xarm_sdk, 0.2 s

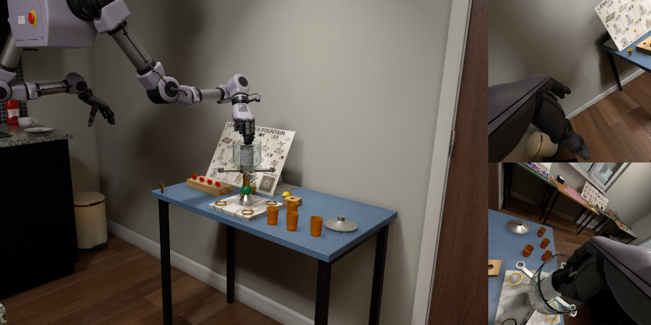R 491 -434 274, 0 0 -100, -58 -81 0, 23, tips 14 26 124, 22 65 126, 5 63 125, -12 42 57, -28 39 51. L 346 344 269, 0 0 -100, -100 0 0, 96, tips 15 12 123, 26 -105 124, 5 -106 125, -16 -106 122, -40 -102 103. Base. Camera -673 -1414 562, 74 63 -24, 65 -76 1
right.set_servo_cartesian([491.5, -433.5, 273.6, 179.9, 0.1, -35.6])
right.set_gripper_position(207)
right.move_thumb(13.9, 25.6, 124.1)
right.move_index(22.0, 64.6, 125.8)
right.move_middle(5.0, 63.3, 125.4)
right.move_ring(-11.7, 41.9, 56.8)
right.move_little(-27.5, 39.2, 50.9)
left.set_servo_cartesian([345.7, 343.7, 269.4, -180.0, 0.0, -90.0])
left.set_gripper_position(850)
left.move_thumb(15.0, 12.0, 123.1)
left.move_index(25.9, -105.4, 124.4)
left.move_middle(5.0, -106.2, 125.3)
left.move_ring(-16.1, -106.3, 121.7)
left.move_little(-39.7, -102.0, 103.2)
base.move(0.0, 0.0, 0.0)

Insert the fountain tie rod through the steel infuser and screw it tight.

right.set_servo_cartesian([491.5, -433.5, 273.6, 179.9, 0.1, -32.1])
right.set_gripper_position(291)
right.move_thumb(14.9, 19.6, 124.1)
right.move_index(23.0, 72.6, 125.8)
right.move_middle(5.0, 71.3, 125.4)
right.move_ring(-11.7, 40.9, 58.8)
right.move_little(-27.5, 38.2, 52.9)
left.set_servo_cartesian([345.8, 343.8, 269.5, -180.0, 0.0, -90.0])
base.move(0.1, -0.2, 0.0)
